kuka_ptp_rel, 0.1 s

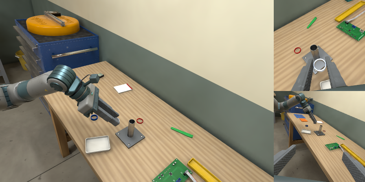R joints 51 24 -27 93 -74 84 -53, 615 -26 1053, -14 93 -34, 98 18 9, 128. L joints -23 52 42 135 -128 83 25, 458 561 931, 68 13 -72, 19 -98 0, 34. Torso joints 668. Camera 524 73 1422, 1 82 -57, 99 6 11

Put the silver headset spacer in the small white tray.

L: PTP_REL {A1 -2.15, A2 -1.24, A3 2.62, A4 -0.61, A5 4.47, A6 -1.27, A7 -6.29}
L: GRIP(0.0)
